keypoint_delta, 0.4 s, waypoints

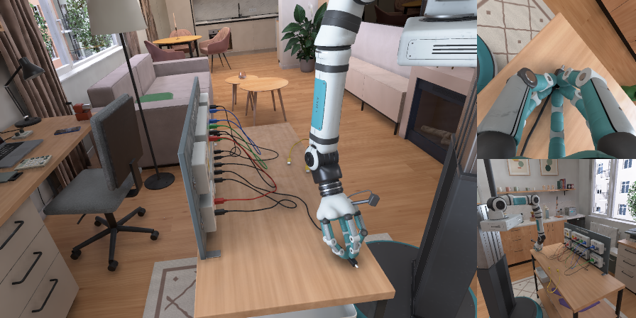R 227 585 526, 16 79 -59, -98 18 -3, 10, tips 0 -12 145, 12 -4 145, 7 10 144, -7 12 146, -13 -6 145. Base. Camera 1410, -4 48 87, 100 9 0

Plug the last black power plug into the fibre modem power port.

R493377565424495481437493503t500501499i500500500m499499500r501497499l502502499 B500500500
